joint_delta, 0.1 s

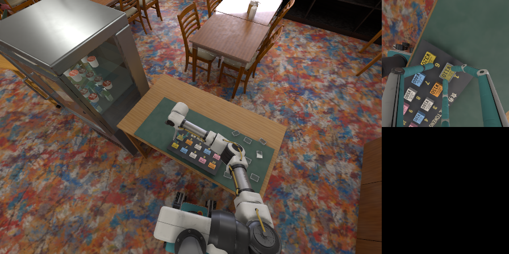R joints 63 -7 -76 73 65 -96 92, 518 204 68, -11 4 -99, 95 -28 -12, 49, tips 0 -43 200, 21 12 199, -22 12 199. Torso joints 421. Base. Camera 49 13 1128, 47 11 -88, 23 -97 0

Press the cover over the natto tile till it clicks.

R490496493487496510497499t500500500i500500500m500500500
